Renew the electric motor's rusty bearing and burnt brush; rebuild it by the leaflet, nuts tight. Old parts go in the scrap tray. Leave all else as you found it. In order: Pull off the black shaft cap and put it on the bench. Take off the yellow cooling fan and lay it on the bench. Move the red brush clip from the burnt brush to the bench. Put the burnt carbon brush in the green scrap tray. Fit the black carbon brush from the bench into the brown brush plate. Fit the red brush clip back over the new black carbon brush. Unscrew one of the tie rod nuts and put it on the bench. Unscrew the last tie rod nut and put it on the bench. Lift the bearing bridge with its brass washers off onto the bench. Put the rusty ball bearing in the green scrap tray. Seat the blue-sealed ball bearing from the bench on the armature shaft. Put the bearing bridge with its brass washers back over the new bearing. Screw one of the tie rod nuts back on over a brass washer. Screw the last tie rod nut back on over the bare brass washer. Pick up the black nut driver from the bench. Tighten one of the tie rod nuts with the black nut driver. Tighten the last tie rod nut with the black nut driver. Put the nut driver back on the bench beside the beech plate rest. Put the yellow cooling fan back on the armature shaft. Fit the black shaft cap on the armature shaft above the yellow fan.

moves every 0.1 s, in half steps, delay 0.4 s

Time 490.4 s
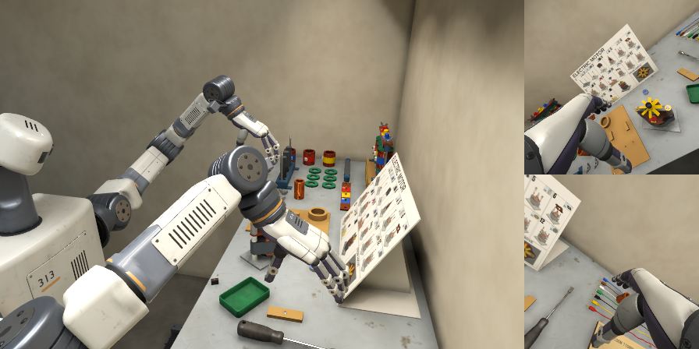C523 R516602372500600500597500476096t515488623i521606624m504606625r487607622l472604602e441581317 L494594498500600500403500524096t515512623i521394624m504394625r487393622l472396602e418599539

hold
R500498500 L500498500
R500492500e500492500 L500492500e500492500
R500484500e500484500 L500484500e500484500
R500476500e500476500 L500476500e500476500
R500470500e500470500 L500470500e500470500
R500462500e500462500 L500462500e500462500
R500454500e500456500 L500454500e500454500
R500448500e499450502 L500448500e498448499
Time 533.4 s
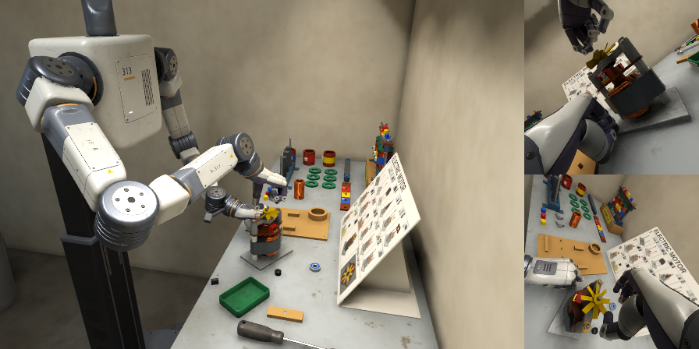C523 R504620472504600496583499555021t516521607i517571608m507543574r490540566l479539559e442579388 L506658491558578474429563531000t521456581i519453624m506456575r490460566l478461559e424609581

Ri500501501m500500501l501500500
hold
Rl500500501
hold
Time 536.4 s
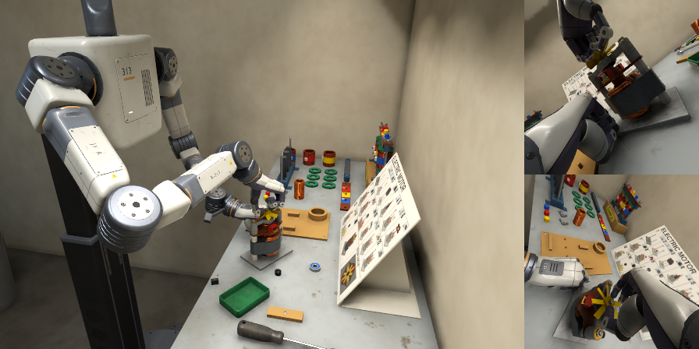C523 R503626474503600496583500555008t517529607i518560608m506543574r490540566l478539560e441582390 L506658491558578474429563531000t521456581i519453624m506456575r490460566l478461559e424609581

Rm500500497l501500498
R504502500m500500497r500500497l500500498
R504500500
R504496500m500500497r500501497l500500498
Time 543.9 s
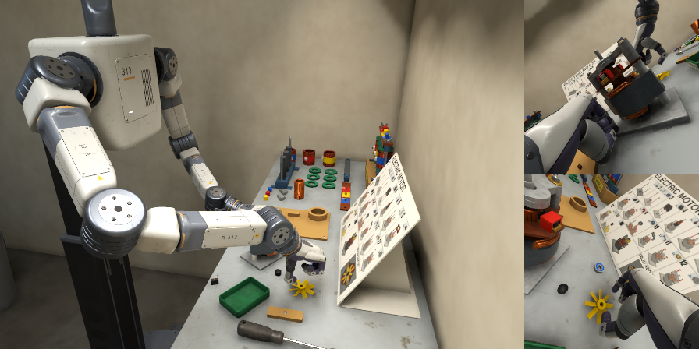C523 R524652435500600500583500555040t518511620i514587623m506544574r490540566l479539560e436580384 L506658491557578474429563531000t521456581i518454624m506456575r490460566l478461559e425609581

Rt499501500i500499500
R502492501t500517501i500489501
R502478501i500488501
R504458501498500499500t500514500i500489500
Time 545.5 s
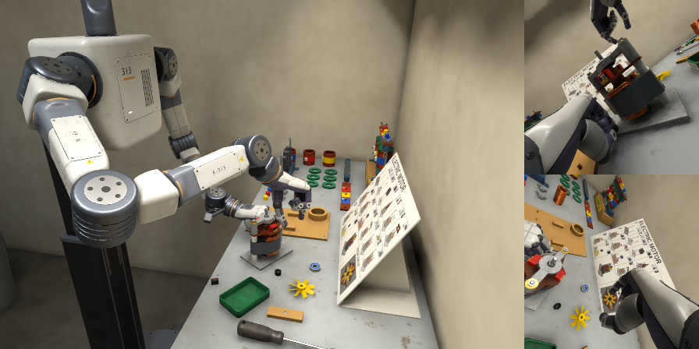C523 R515611450518596480580498560024t515520624i515574626m506544574r490540566l479539560e440571380 L506658491557578474429563531000t521456581i518455624m506456575r490460566l478461559e425609581

R464556566486496486500t500507499i500493499m500500497r499500497l500501498e510540559
R477566543490496492500t500511499i501489498r500500497l501500497
R490562522493498495500t500498501i500503501m500500501r500500501l500499501
R496550509i499507501m500500502l500500502
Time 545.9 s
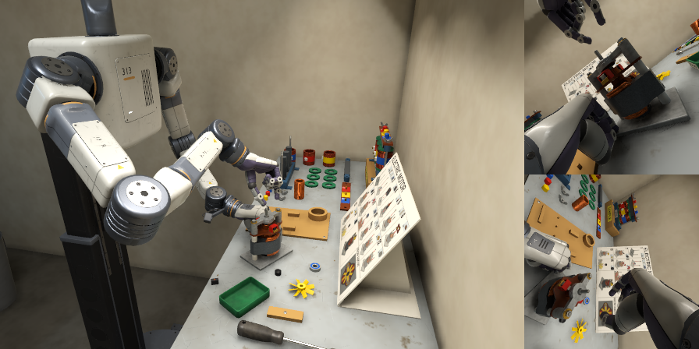C523 R502613473536586463575497566021t515522624i515571625m506543574r490540566l479539559e447581396 L506658491557578474429563531000t521456581i518455624m506456575r490460566l478461559e425609581

R501538503r500500502l500500502
R504524501m500500501
Ri500501500
hold
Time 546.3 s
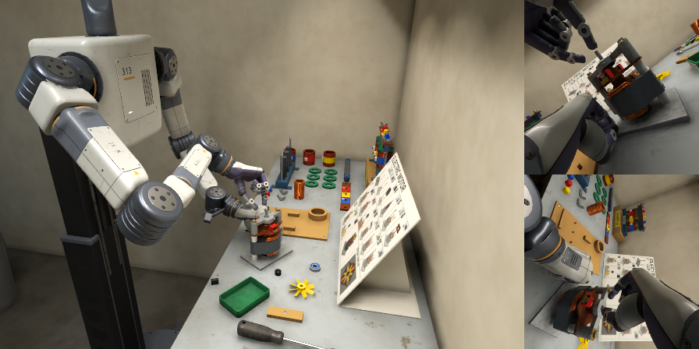C523 R497625480542581458574497567013t515527624i516566625m507543572r490540565l479539558e445587402 L506658491557578474429563531000t521456581i518455624m506456575r490460566l478461559e425609581

hold
hold
hold
hold
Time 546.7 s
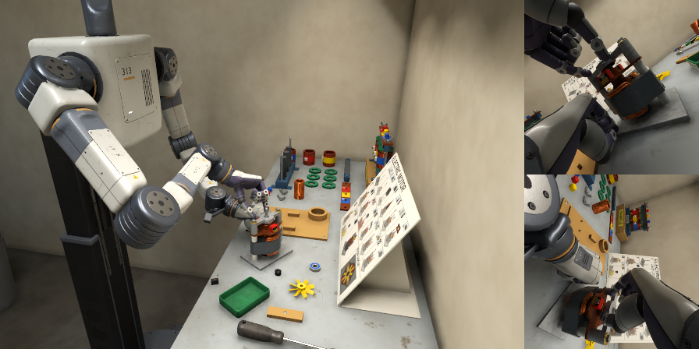C523 R497629481542581458574497567020t515522625i515571625m507543574r490540566l478539559e444588402 L506658491557578474429563531000t521456581i518455624m506456575r490460566l478461559e425609581

hold
R506500500
hold
R504502501
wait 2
R504506500
R504512500
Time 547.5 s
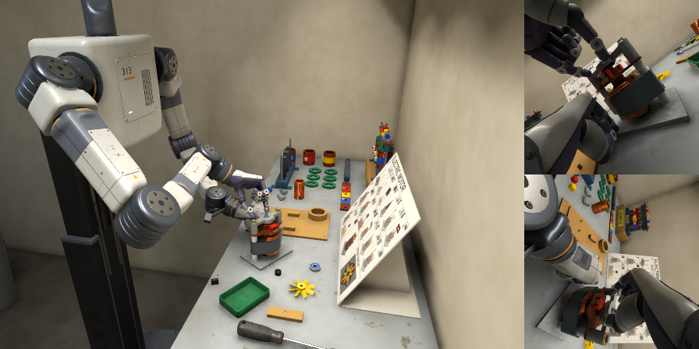C523 R497628481542581459574497567020t515522625i515571625m507543574r490540566l478539559e444588402 L506658491557578474429563531000t521456581i518455624m506456575r490460566l478461559e425609581

R503520499500498500500
R503522499
R503520499
R504516500
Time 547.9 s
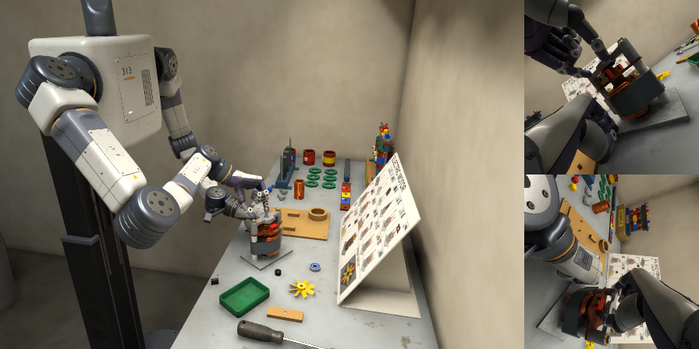C523 R497629481541581459574497567020t515522625i515571625m507543574r490540566l478539559e444588402 L506658491557578474429563531000t521456581i518455624m506456575r490460566l478461559e425609581

R504512501
R504506501
hold
Rt500502500i500499500
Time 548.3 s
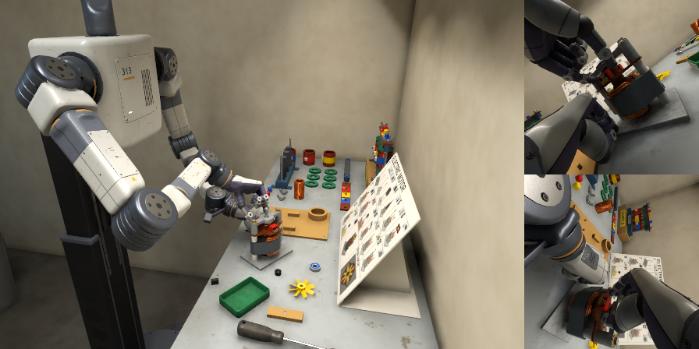C523 R497633480542581459573496568020t515522625i515571625m507543574r490540566l478539559e443589402 L506658491557578474429563531000t521456581i518455624m506456575r490460566l478461559e425609581

Rt500506500i500496500
hold
Rt500506500i500495500
Rt500505500i500495500
Rt500500499
Rt500499499i500495500
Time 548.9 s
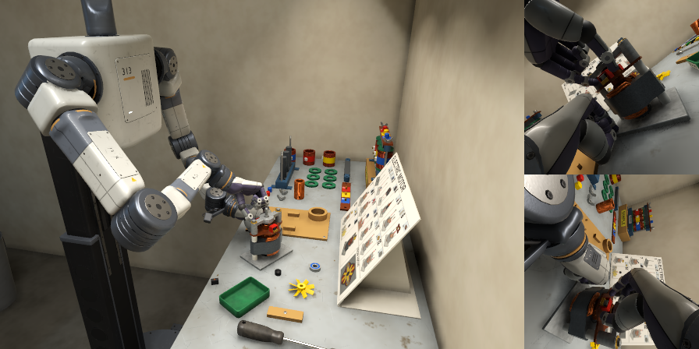C523 R497634481542581459573496568016t515526625i515569625m507543574r490540566l478539559e443589402 L506658491557578474429563531000t521456581i518455624m506456575r490460566l478461559e425609581

Ri500495500
Ri501495500
Rt500508498i501492497
Rt502524492i504478490m500500497r500500498l500500498
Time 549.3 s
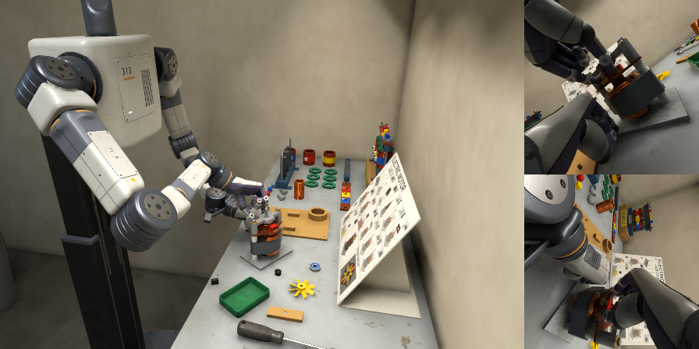C523 R497633480542581459573496568011t515528625i515564625m507543574r490540566l478539559e443589402 L506658491557578474429563531000t521456581i518454624m506456575r490460566l478461559e425609581

Rt504537484i507466481r500500497l501500497
Rt505539482i508464479m500500497r500500497
Rm500500497r500500497l501501497
Rm500500497r500500497
R502500501m500500497r500500497l500500498
R502498501m500500497r500500497l500500498
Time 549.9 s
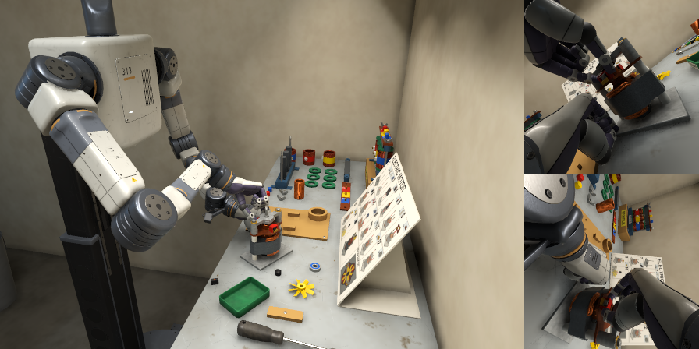C523 R497634480542581459573496568007t515529623i516560625m507543571r490540563l479539557e443589402 L506658491557578474429563531000t521456581i518455624m506456575r490460566l478461559e425609581

R502496501
R502492501i508464479m500500497r500501497l500501498
R502490501
R501488503m500500497l500501498e508492501
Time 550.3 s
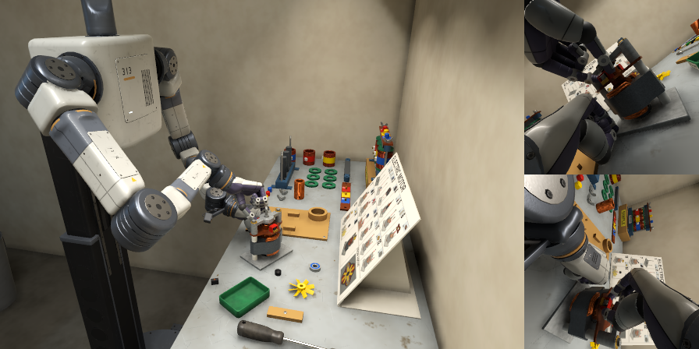C523 R497633480542581459573497568007t515530624i516560625m507544568r490540560l479540554e443589402 L506658491557578474429563531000t521456581i518455624m506456575r490460566l478461559e425609581

R501488503
R501488503m500501498r500501499l500501499 L498522506
R502494501
R504494501 Li503512494
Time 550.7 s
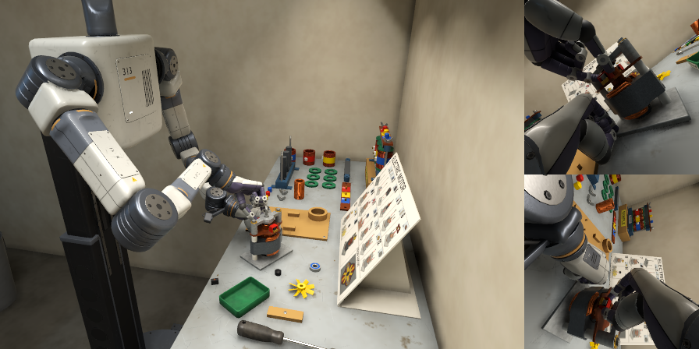C523 R497633480542581459573497568007t516530624i516560625m507544565r490541557l478541552e443589402 L506658491557578474429563531000t521456581i518455623m506456575r490460566l478461559e424609581

R501494503t504538482r499502499
R500492504
R499494504 Li503513494
hold
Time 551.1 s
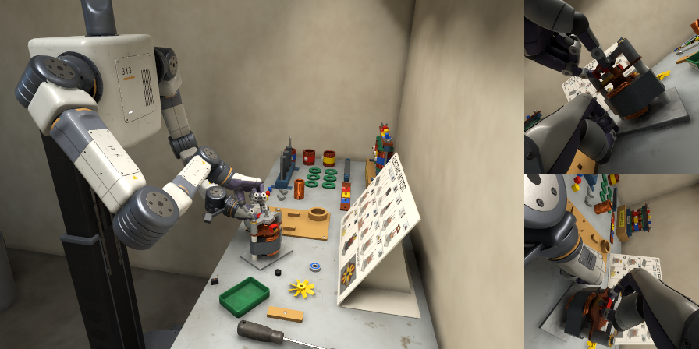C523 R497630481542581459573496568008t516530624i516560625m507545563r490541556l478542551e444588402 L506658491557578474429563531000t521456581i518455624m506456575r490460566l478461559e424609581

hold
R504502501 Li503512494
hold
R501500503t504535484i507466482
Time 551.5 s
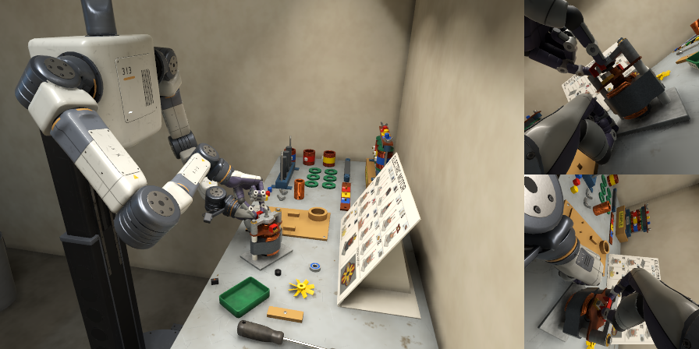C523 R496629481542581459573496568008t516530624i516560625m507545563r490543556l478542551e444588402 L506658491557578474429563531000t521456581i518454624m506456575r490460566l478461559e424609581

R495494509t503532487i506470485 Li502511495
R488484515t502529488i505473487
R490464509500496500500t502526490i505475489
R496444494500492500500t502525491i504476490 Li502512494
R492428469500482500500t502524491i504477490e509456448
R480430445499472502500t502523492i504478491e494440414 Li502512494
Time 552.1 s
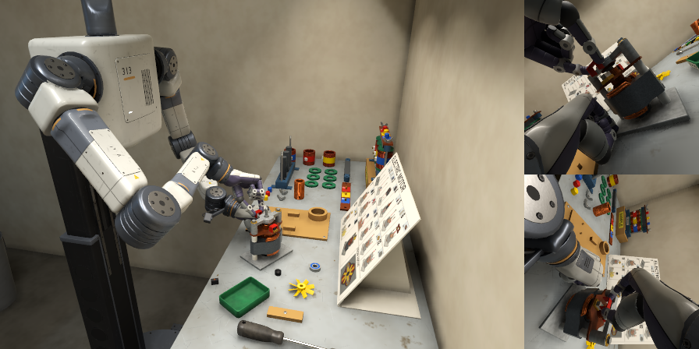C523 R495627483542581459573496568008t515530624i516560625m507545563r490543556l478542551e445588404 L506658491558578474429563531000t521456581i519454624m506456575r490460566l478461559e424609581

R467450419497456501500t503522493e455422370
R460482403497444501500t504521493i502478491
R458528403499440502500 Li502510495
R464570416499444502500
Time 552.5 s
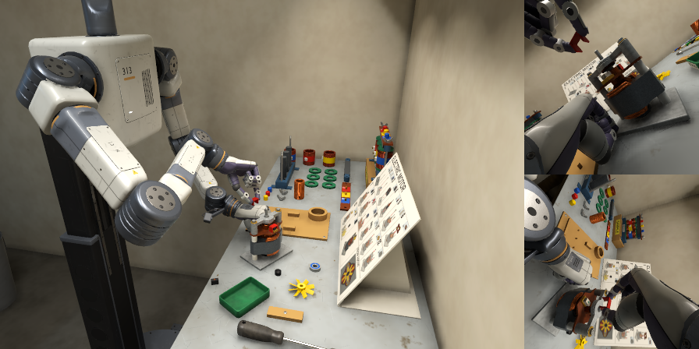C523 R492614478547581464564496576008t514530623i518561625m507545563r490543556l478542551e445581394 L506658491557578474429563531000t521456581i517454624m506456575r490460566l478461559e424609581

R475604437499450502500i503479491
R486618458500460500500t503521493 Li501510496
R495618474502468501500 Li501509496
R497612484501474503500 L502522505i502510496
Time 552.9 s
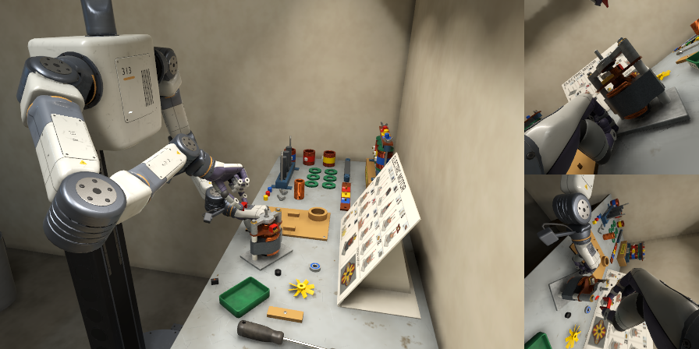C523 R484617460557580484530498595008t515530624i517561625m507545563r490543556l478542551e426565368 L506658491558578474429563531000t521456581i517453624m506456575r490460566l478461559e424609581

R499596491499480502500 Li502512495
R500584496500486500500 Li502511495
R503568499500490500500 Li502512494
R503556499
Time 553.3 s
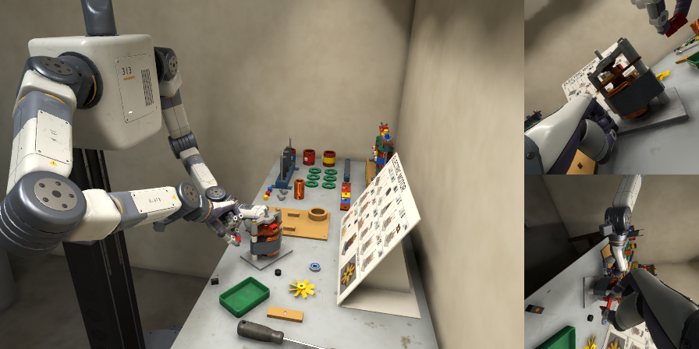C523 R481640455559580498506498600008t515529624i516560625m507545563r490543556l478542551e420565365 L506658491557578474429563531000t521456581i517453624m506456575r490460566l478461559e424609581

R503540499499496502500
R502526501
R504514500500500500500 Li502511495
R504508500
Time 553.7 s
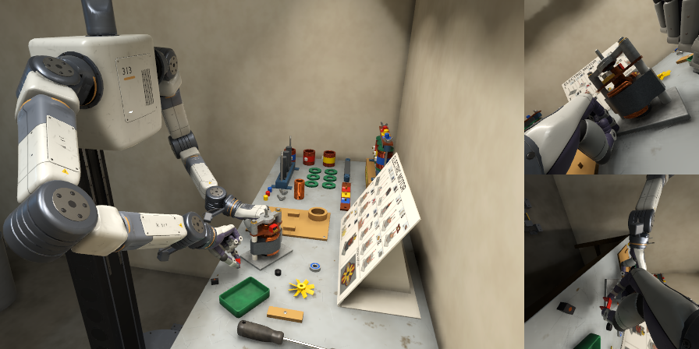C523 R481654454560580503499498600008t515529624i516560625m507545563r490543556l478542551e421571369 L506658491557578474429563531000t521456581i517454624m506456575r490460566l478461559e424609581

hold
Li502513494
Ri503480492 Li501513494
Li502514494
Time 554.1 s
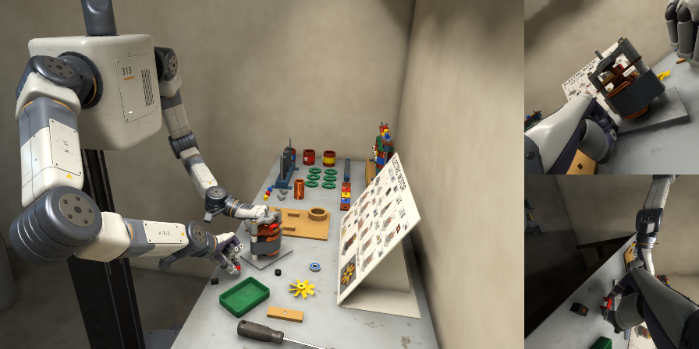C523 R481658454559580503498498600008t515529624i516560625m507545563r490543556l478542551e421573370 L506658491558578474429563531000t521456581i519454624m506456575r490460566l478461559e424609581

Rt503520493i503481493
Rt501510497i501491497 L501514509i503511495
Rt500499500i500501500 L503502514
Rt500498500i500502500 L505480521i503511495
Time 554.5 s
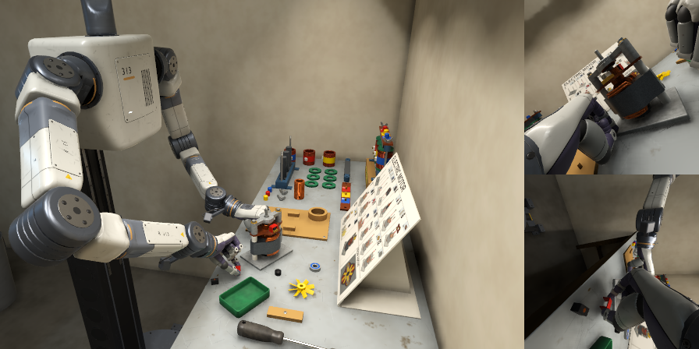C523 R481658454559580503498498600008t515529624i515560625m507545563r490543556l478542551e421573370 L506658491558578474429563531000t521456581i517454624m506456575r490460566l478461559e424609581

R502502501t500496500i500504500 L507456526501500503500i501506497
Rt500494500i500507500m500499503r500498502l500499502 L510428536503504508500i499501499e527466559
Ri500507500m500499504r500499504l501498503 L510412547508510518500i498493503e561440587
R500494500t500498500m499500506r501497505l501498506 L513410556515518529500e601406605
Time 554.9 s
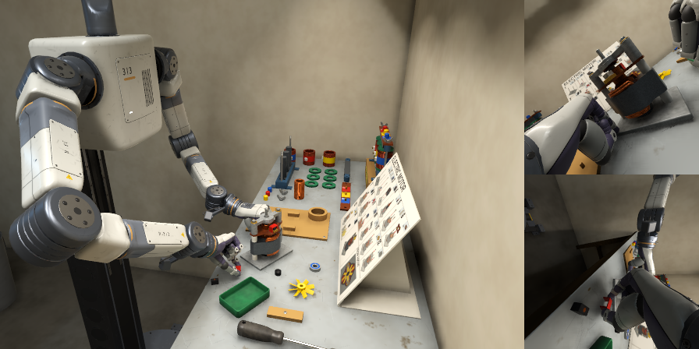C523 R481658454559581503498498600011t515528624i515562625m507545563r490543556l478542551e421573370 L506657493556579475428562532000t521458581i518460622m506456575r490460566l478461559e424608583

R502484501m499500506r500499506l500499503 L514424565520522538500i499493503e617380604
R502474501t500505500i500496500m499500508r500499507l501499505 L514436571523524541500e611362591
R499458502500504500500i500496500r500500505 L512444571526524540500
R500440500500508500500m500500503 L512444571526524538500
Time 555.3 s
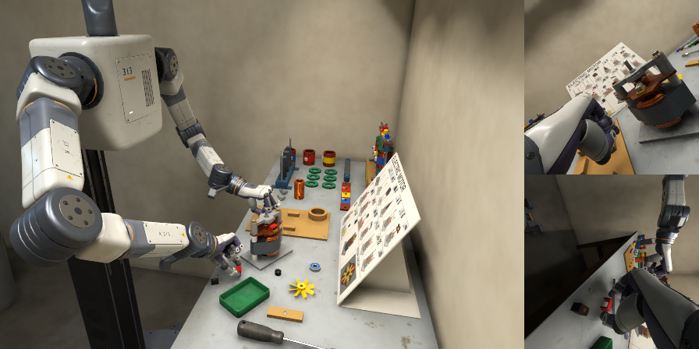C523 R481658454559580503498498600020t515522624i515570625m507544567r490541559l478540554e421573370 L508640502546586476424552540000t521457581i518456623m506456575r490460566l478461559e435597599

R500420504502514501500t500500501l500500501e496468481 L509450566525520535500
R505402508502520501500t501506499i501492498m500500499r500500499l500500499 L510452564522518532500
R511388521502530501500t500502500i500498500m501500500r499500500l500500501 L508460557519514524500
R517384534502540501500t501510497i501490497m500500498r500500498l500500499 L508468548513510518500
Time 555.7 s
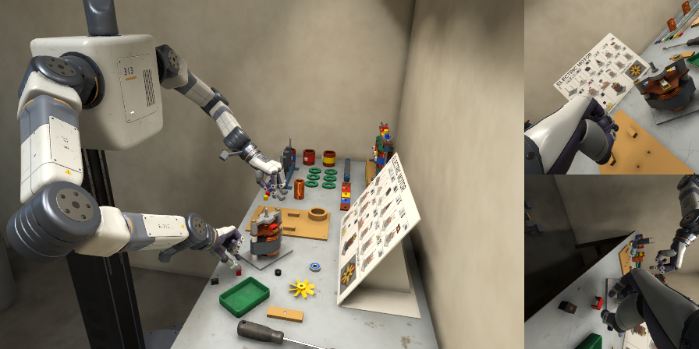C523 R481650454559581501501498600014t515527624i516567625m506543574r490540566l479539559e421569367 L510629517518598487422522559000t521456581i518453624m506456575r490460566l478461559e454570614

R528400556503550499500t500502500i499500500m500500501r500500501l500500501 L504486529507506509500
R537426572503558499500t499497501i499504501e573572579 L501504513
R544462581503560497500r500500501e585588609 L499512504501502503500
R546490582503556497500
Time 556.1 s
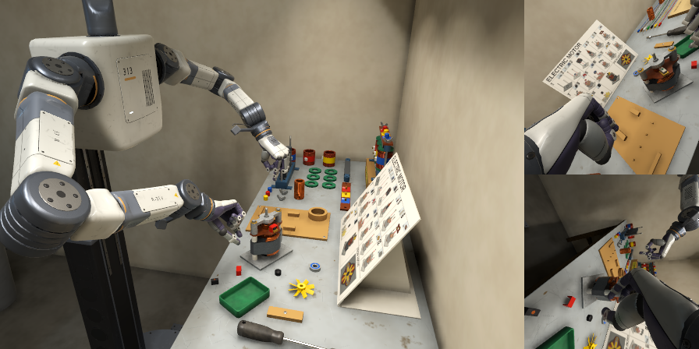C523 R483628458558581491520497598007t516531623i516562624m507543573r490540566l479539559e421565366 L510620529500600500427501568000t521456581i518453624m506456575r490460566l478461559e458555619

R541518573501548498500 L502502501
R535532565501540498500
R523542547501526498500
R513546527501516498500
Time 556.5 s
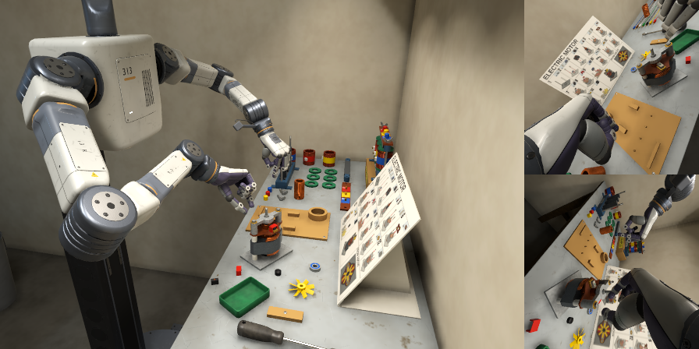C523 R491618472551581471557494582011t515529624i515565625m506543574r490540566l478539560e436581385 L510621531498600501428498570000t521456581i518453624m506456575r490460566l478461559e458554620

R505542508e499514521
R501532503
R500518500498500499500
hold
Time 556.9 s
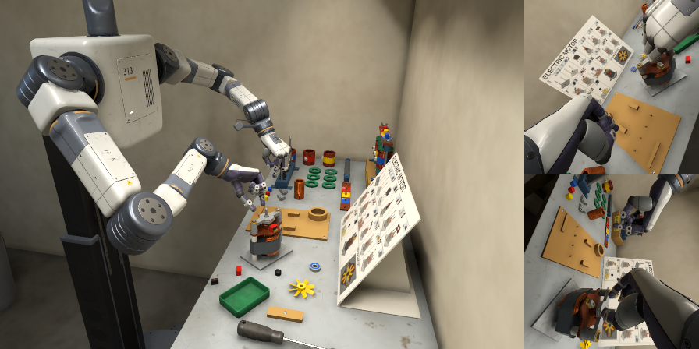C523 R496625482544581461573493568012t515528624i515565625m506544574r490540566l478539560e440591402 L510621531498600501428498570000t521456581i518453624m506456575r490460566l478461559e458554619

R500502500500500500500
hold
R500500500
hold
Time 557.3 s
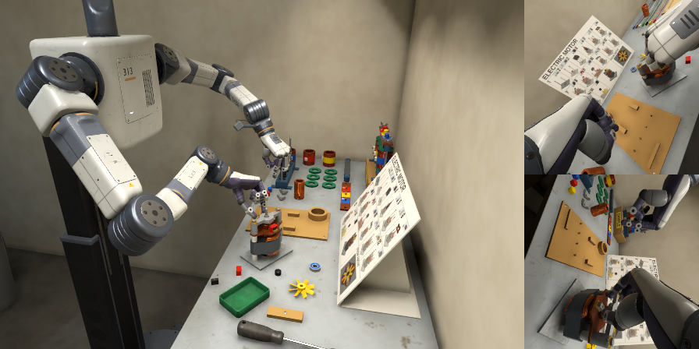C523 R496630482544581460574493567012t515528624i515565625m506544574r490540566l478539560e440593403 L510621531498600501428498570000t521456581i518453624m506456575r490460566l478461559e458554619

hold
R497498501
hold
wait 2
R502506494
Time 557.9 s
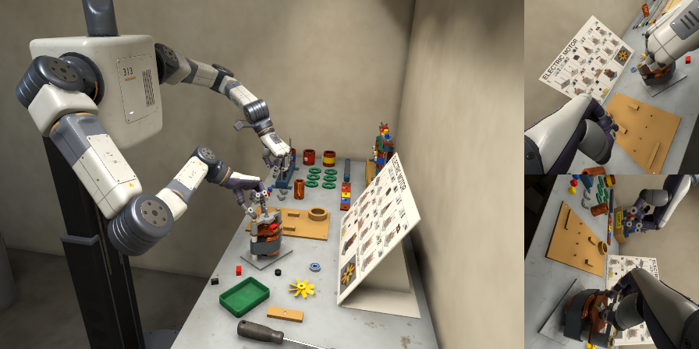C523 R496630482544581461573493568012t515528624i515565625m506544574r490540566l478539560e440593403 L510621531498600501428498570000t521456581i518453624m506456575r490460566l478461559e458554620

R505512491
R506516489
R505516493
R501514496
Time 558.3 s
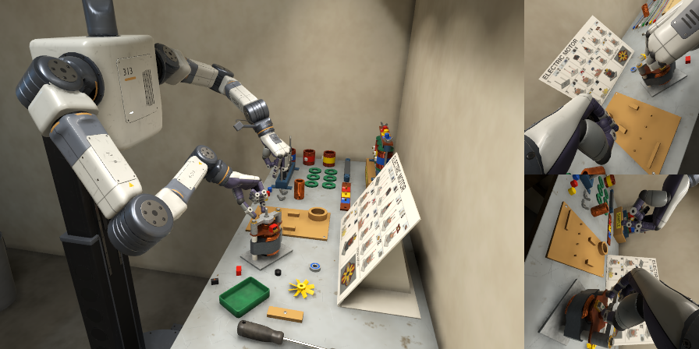C523 R496630482544581461573493568012t515528624i515565625m506544574r490540566l478539560e440593403 L510621531498600501428498570000t521456581i518453624m506456575r490460566l478461559e458554620

R501512498
hold
hold
hold
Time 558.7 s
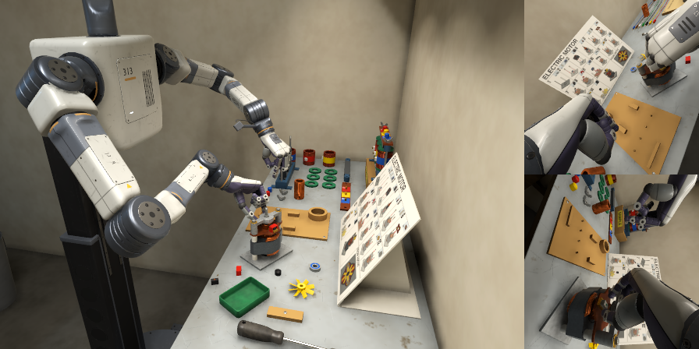C523 R497633480544581461573493568012t515528624i515565625m506544574r490540566l478539560e438593402 L510621531498600501428498570000t521456581i518453624m506456575r490460566l478461559e458554620

Rt500506500i500496500
hold
Ri500495500
Rt500505500i500495500
Rt500504500i500495500
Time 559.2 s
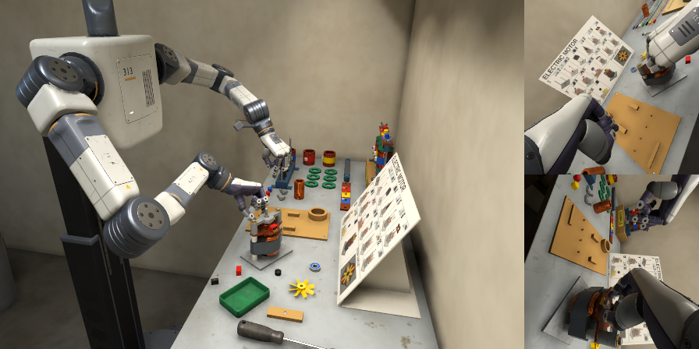C523 R497634480544581461573493568011t515529624i515565625m506543574r490540566l478539560e438593402 L510621531498600501428498570000t521456581i518453624m506456575r490460566l478461559e458554620

Rt500505500i500495500
Rt500499500i500495500
Rt501505498i501495498
Rt502512496i502490496m500500497r500500497l501501498
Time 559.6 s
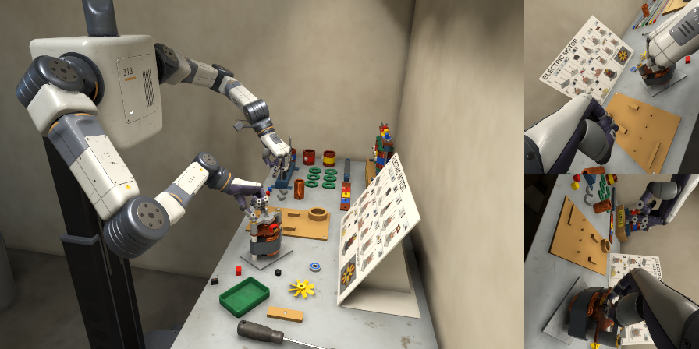C523 R497633480544581461573493568001t515535625i516559626m506543574r490540566l478539560e438593402 L510621531498600501428498570000t521456581i518453624m506456575r490460566l478461559e458554620

Rt502519493i503486493
Ri503485494m500500497r500500497l501500497
R500496500m500500497r500500497l501500497
R499494502i502484494m500500497r500500497
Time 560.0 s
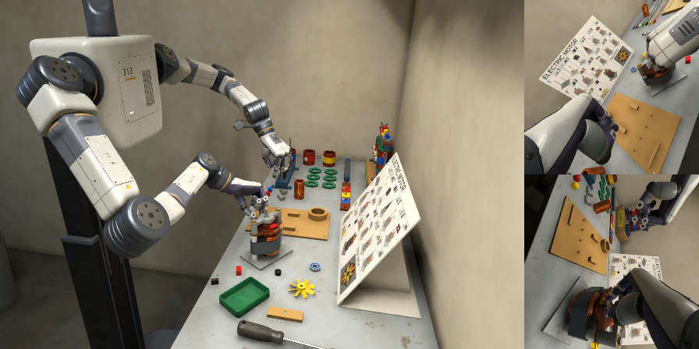C523 R497633480544581461573493568000t515536624i516556625m506544574r490540566l479539559e438593402 L510621531498600501428498570000t521456581i518453624m506456575r490460566l478461559e458554620

R499490502m500500497r500500497l500500498
R499492504m500500497r500500497l500500498
R496494505
R493496508m500500497r500501497l500501498
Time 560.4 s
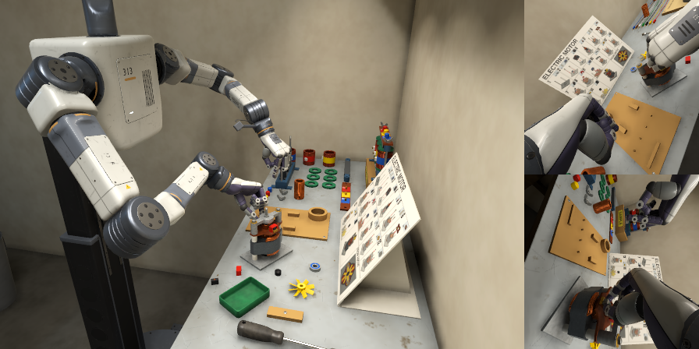C523 R497633480544581461573493568000t515537624i517557625m506544570r490540562l479540556e438593402 L510621531498600501428498570000t521456581i518453624m506456575r490460566l478461559e458554620

R489496511
R489496511t503516494m500500497l500501498
R489490513
R489484513t504516494m500501498r499501499l500501499
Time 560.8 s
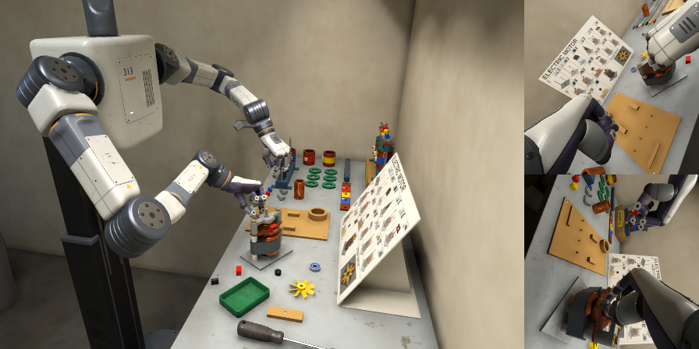C523 R497632481544581460574493567000t514537624i517557625m506544566r490540559l479540553e438593402 L511621531498600501428498570000t521456581i518453624m506456575r490460566l478461559e458554620

R489478511t503516494l500501499
R497484503t502512496m500501499r500501499
Rt500499502i499501502m500499511r500499509l501498508
Ri499500502r500499510
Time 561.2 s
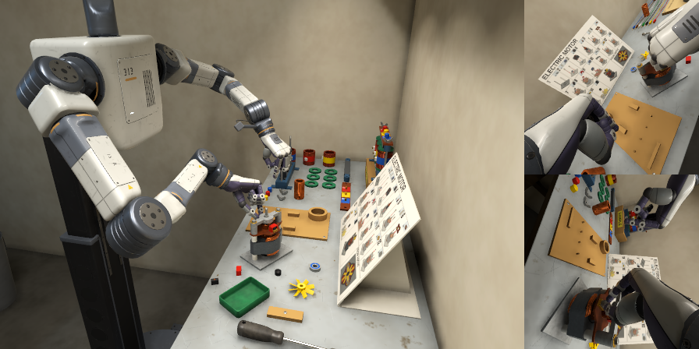C523 R495630482544581461573493568000t515542622i517551624m506544563r490541557l478541551e439594403 L511621530498600501428498570000t521456581i518453624m506456575r490460566l478461559e458554620

Rt501501501i500498500
Rt501504499i501494498r500500502
Rt502511496i502489496m500500499r500500498l500500499
Rt502508497i501494498r500500498l500500499
